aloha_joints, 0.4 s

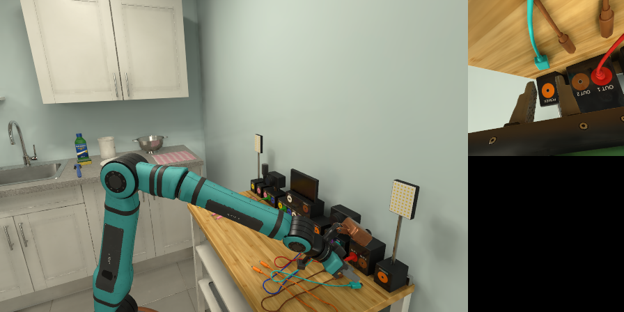R joints 49 9 102 25 21 -32, 637 -608 910, 61 -46 -65, 60 80 0, 29. Camera -49 -910 1482, 60 76 -27, 78 -62 -3
[0.853, 0.163, 1.787, 0.443, 0.368, -0.551, 0.26]

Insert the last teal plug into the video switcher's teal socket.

[0.852, 0.168, 1.793, 0.446, 0.356, -0.554, 0.26]
